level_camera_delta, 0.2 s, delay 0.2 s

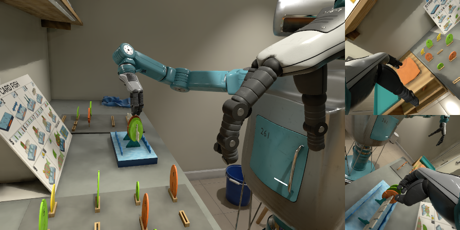R -119 220 777, 3 100 0, 45 -1 -89, 13, tips 16 33 124, 24 61 125, 6 61 126. L 116 81 213, 0 100 0, 96 0 29, 96, tips 15 12 123, 21 -106 124, 4 -106 125. Base. Camera 399, 3 28 96, 100 -9 0

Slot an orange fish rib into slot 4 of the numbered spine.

R502492497500503500509t500495500i500505500m500505500 L500500500 B500500500
